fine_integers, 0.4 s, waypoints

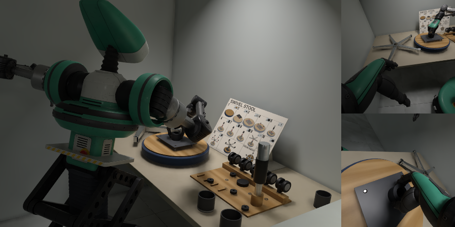R 599 -51 102, -2 1 -100, -8 100 1, 39, tips 12 19 124, 23 73 125, 5 74 125, -10 43 56, -22 42 51. L 371 523 229, -15 -46 -88, -96 29 1, 96, tips 15 12 123, 21 -106 124, 4 -106 125, -12 -107 122, -28 -104 102. Base. Camera -989 -841 761, 85 44 -29, 48 -88 5
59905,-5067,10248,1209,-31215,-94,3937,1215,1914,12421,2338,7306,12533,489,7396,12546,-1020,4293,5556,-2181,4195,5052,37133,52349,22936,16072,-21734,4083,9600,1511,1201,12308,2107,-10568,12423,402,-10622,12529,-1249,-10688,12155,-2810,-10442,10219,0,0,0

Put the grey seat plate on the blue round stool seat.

59982,-5028,10038,1236,-31253,-57,2459,1937,6903,10124,2088,4678,11744,580,4695,11361,-1033,4318,5516,-2142,4192,5059,37078,52368,22960,16076,-21740,4092,9600,1511,1200,12309,2107,-10568,12423,402,-10622,12529,-1249,-10688,12155,-2810,-10442,10219,1,3,2
